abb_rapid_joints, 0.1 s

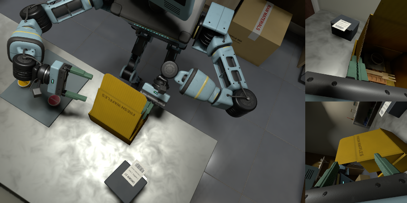R joints 114 42 -62 84 -32 68 -4, 563 -98 1022, -17 97 -19, 52 -7 -85, 92. L joints 122 42 -83 137 -148 90 85, 535 122 911, 85 -12 -51, -12 -99 2, 1. Torso joints 267. Base. Camera 835 169 1752, -41 -4 -91, -38 92 13
T_ROB_R: MoveAbsJ [114.4,42.1,-62.2,83.7,-31.5,68.0,-4.0], vmax, fine, tool0;
T_ROB_R: g_MoveTo 91.5;
T_ROB_L: MoveAbsJ [121.7,42.1,-83.0,137.1,-148.1,90.2,85.5], vmax, fine, tool0;
T_ROB_L: g_MoveTo 1.3;
Set_torso [267.3];
Set_base [0.0,0.0,0.0];

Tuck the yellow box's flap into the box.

T_ROB_R: MoveAbsJ [114.7,39.9,-62.9,83.3,-32.3,66.4,-2.9], vmax, fine, tool0;
T_ROB_L: MoveAbsJ [121.7,42.2,-83.1,137.1,-148.3,90.2,85.4], vmax, fine, tool0;
T_ROB_L: g_MoveTo 3.0;
Set_base [-0.1,0.0,0.0];
